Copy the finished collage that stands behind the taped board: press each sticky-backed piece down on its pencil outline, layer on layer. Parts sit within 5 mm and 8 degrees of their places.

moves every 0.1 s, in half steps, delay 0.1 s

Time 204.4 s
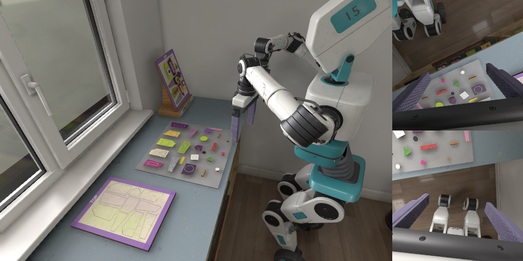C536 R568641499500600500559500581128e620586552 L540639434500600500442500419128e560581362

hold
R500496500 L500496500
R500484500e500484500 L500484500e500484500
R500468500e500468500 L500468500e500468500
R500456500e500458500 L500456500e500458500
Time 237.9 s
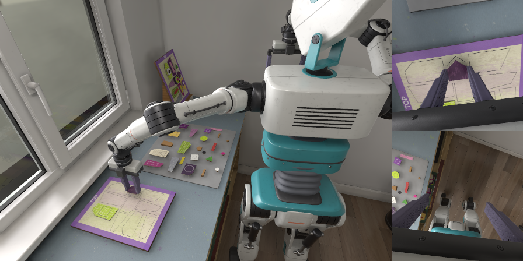C536 R595614499500600500599500485128e666559477 L422700414500600500595500469043e471586382

hold
hold
hold
L499500502
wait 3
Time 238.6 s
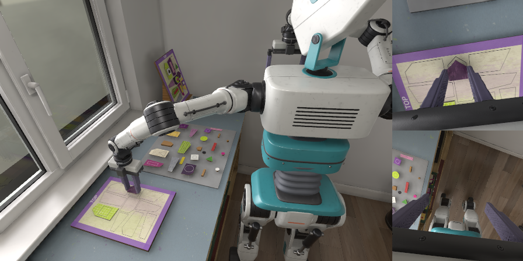C536 R595614499500600500599500485128e666559477 L422700415500600500595500469043e471586382

L501512502
L501524504
L501524504
L501516502
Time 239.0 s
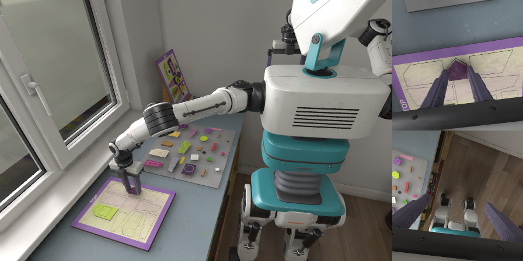C536 R595614499500600500599500485128e666559477 L422703415500600500595500469043e470588383

L500508500
L498504499500500500510
L500502500500500500506
hold
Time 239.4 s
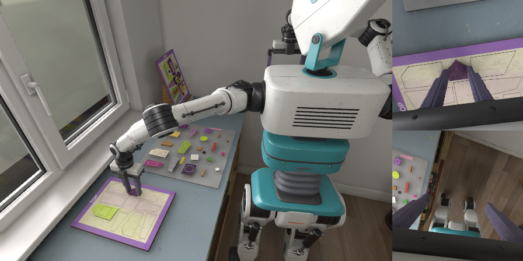C536 R595614499500600500599500485128e666559477 L422705416500600500595500469043e470589384

L501500498
hold
hold
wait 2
L500490500
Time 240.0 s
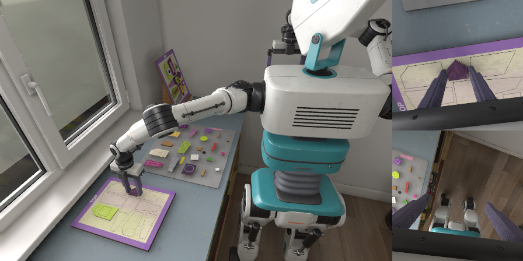C536 R595614499500600500599500485128e666559477 L422705415500600500595500469049e470589384

L499482502
L499486502
L501496504
hold
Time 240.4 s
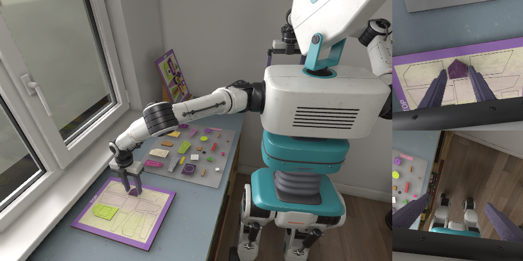C536 R595614499500600500599500485128e666559477 L422702416500600500595500469049e470587384

hold
L500500500500500500460
L500500500500500500460
L500500500500500500460
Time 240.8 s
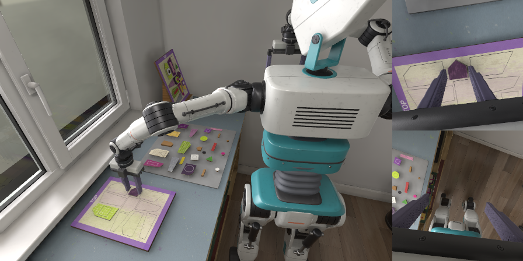C536 R595614499500600500599500485128e666559477 L422702416500600500595500469048e470587384

L500500500500500500463
hold
hold
hold
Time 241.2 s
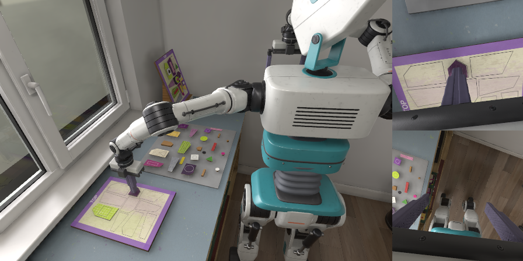C536 R595614499500600500599500485128e666559477 L422702416500600500595500469000e470587384

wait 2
L500506500
L500512500
L499516502
L499516502
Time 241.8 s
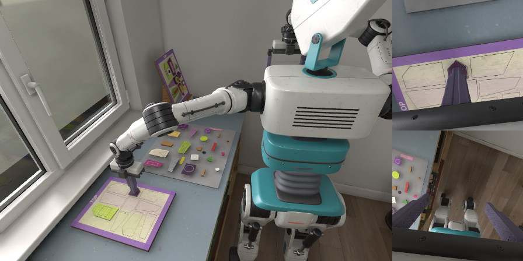C536 R595614499500600500599500485128e666559477 L422704416500600500595500469000e470588384

L500514500
hold
hold
hold
L500494500
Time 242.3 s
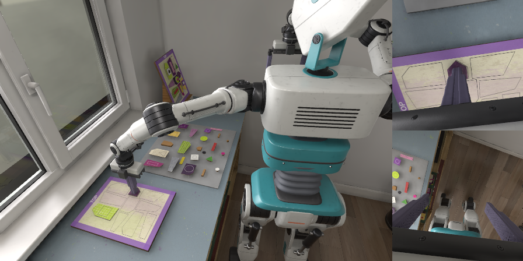C536 R596614499500600500599500485128e666559477 L422704416500600500595500469000e469588384

L499474502500498500540e506484493
L502464513500488500540e506480495
L509468526500478500540
L516480546500466500540
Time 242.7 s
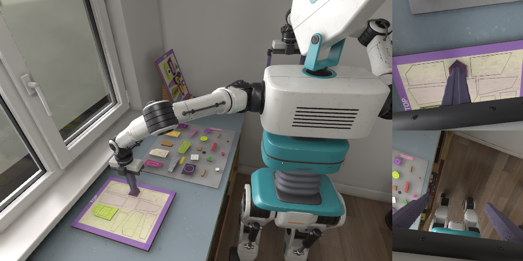C536 R595614499500600500599500485128e666559477 L422700417500600500596500473000e470585383

L518488566500456500540
L522490575500452500540
L524492576500450500500e480488540
L524496576500448500500e480496540
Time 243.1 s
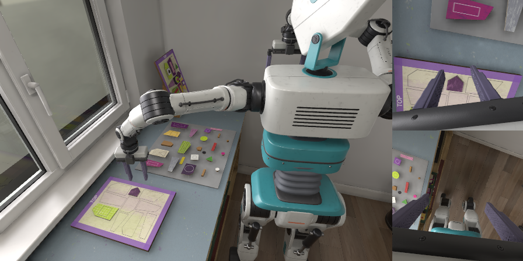C536 R595614499500600500599500485128e666559477 L426696430500600500600500503069e467580390

L524498576500448500500
L523500578500448500500
L523502578502448501500
L523504578502448501500
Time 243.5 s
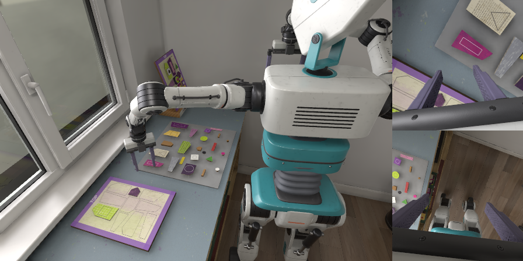C536 R595614499500600500599500485128e666559477 L431695447500600499591500542070e463579400

L521504577500448500500
L521506577500448500500e485518546
L522508575500450500500
L520508573502452501500
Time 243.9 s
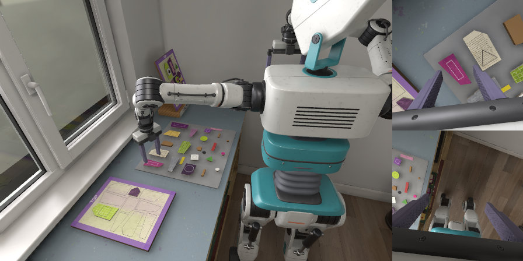C536 R595614499500600500599500485128e666559477 L437696465500600499567501574070e459581412

L521508564502454501500
L515506550500464500500
L510504536500476500500
L505502518
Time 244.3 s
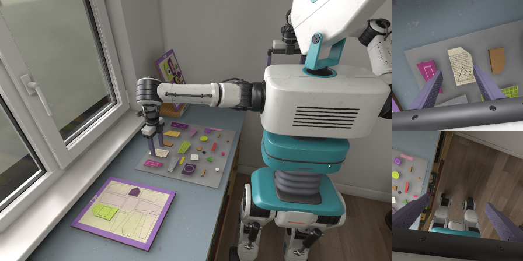C536 R595614499500600500599500485128e666559477 L441698479500600500540500592070e457585422

hold
hold
L500500500
L500502500
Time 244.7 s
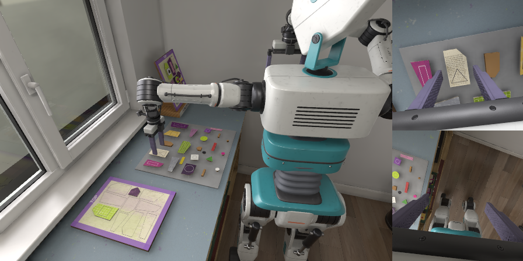C536 R595614499500600500599500485128e666559477 L441698481500600500535500594070e457586423

L500512500500498500500
L501524498
L501528498
L500522500
